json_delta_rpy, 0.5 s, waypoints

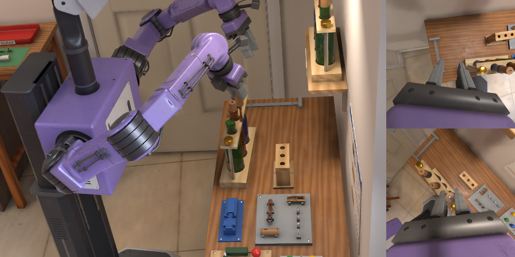R 448 94 306, 20 40 -89, 89 -45 0, 21. L 426 404 252, 41 -9 -91, -21 -98 0, 34. Base. Camera 794 -1325 1288, -26 76 -60, 96 23 -13

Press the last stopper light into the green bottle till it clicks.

{"right": {"position": {"x": -34.4, "y": 8.8, "z": 6.2}, "rotation": {"roll": 0.1, "pitch": 0.0, "yaw": -0.6}, "grip": 0.01}, "left": {"position": {"x": 0.0, "y": 0.0, "z": 0.1}}}
